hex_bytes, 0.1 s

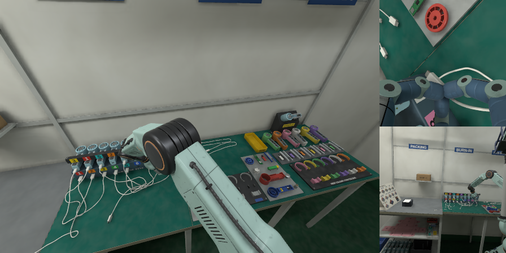R -132 643 517, 46 82 33, -73 56 -38, 0, tips 0 -6 132, 7 4 133, -9 4 133. Base. Camera 731, 0 59 81, 100 0 0

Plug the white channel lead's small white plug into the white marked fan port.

78F7EE7DC81671D6CFFFF8008008007F48017F48017F47F4800800800
